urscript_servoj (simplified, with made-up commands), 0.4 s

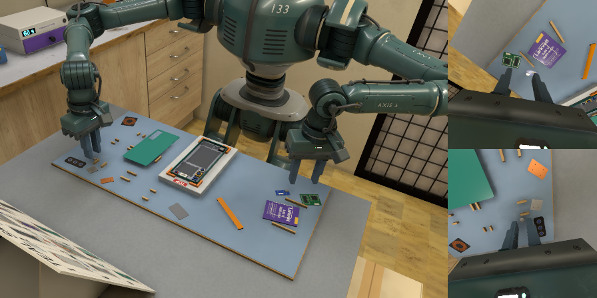R joints 75 47 -81 92 -100 88 -45, 497 -244 34, 0 0 -100, 100 0 0, 18. L joints 85 68 -90 127 86 -87 -87, 353 258 76, 0 -1 -100, 54 -84 1, 42. Torso joints 436. Base. Camera 996 342 616, -72 -33 -61, -46 88 8
right: servoj([1.3104, 0.8153, -1.4191, 1.6058, -1.7509, 1.5388, -0.7875])
right: rq_move(213)
left: servoj([1.4830, 1.1803, -1.5702, 2.2221, 1.5026, -1.5215, -1.5224])
left: rq_move(157)
set_torso([0.436])
set_base([0.000, 0.000, 0.0000])

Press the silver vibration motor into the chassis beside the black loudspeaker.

left: servoj([1.4710, 1.1944, -1.5752, 2.2141, 1.4875, -1.5162, -1.5225])
set_base([0.000, 0.000, -0.0001])
